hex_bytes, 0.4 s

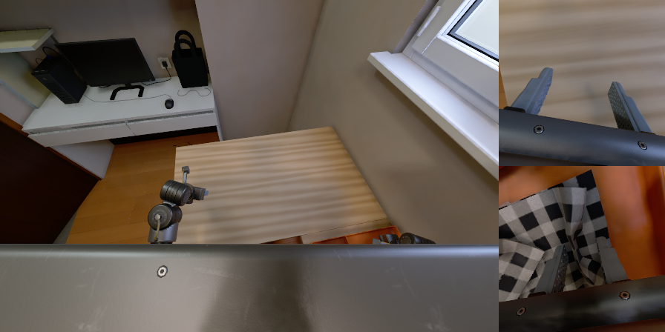R 562 821 64, 0 100 0, 4 0 100, 37. L -234 698 301, 3 91 42, 98 5 -17, 70. Base. Head 0 58. Camera 844, 0 85 53, 100 0 0

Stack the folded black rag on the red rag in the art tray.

8027D18037FB802800BC98008008008008008005CF800800800800800
